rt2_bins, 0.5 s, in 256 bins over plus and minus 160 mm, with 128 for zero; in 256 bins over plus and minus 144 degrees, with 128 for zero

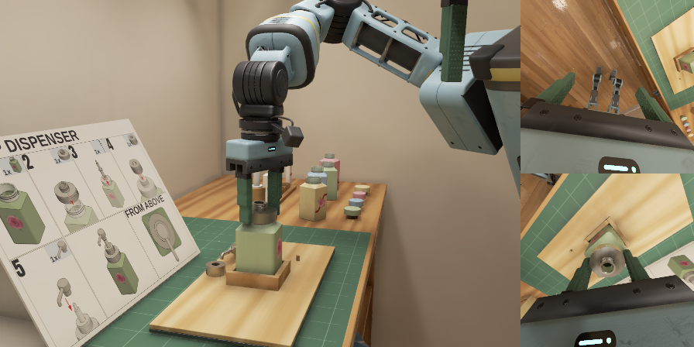R 484 -318 130, 0 0 -100, 92 39 0, 57. L 425 80 356, 0 0 -100, 0 -100 0, 110. Base. Camera 824 421 349, -41 -89 -19, -91 42 0

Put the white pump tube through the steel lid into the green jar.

0 128 128 137 128 128 128 92 128 128 128 128 128 128 0 128 128 128
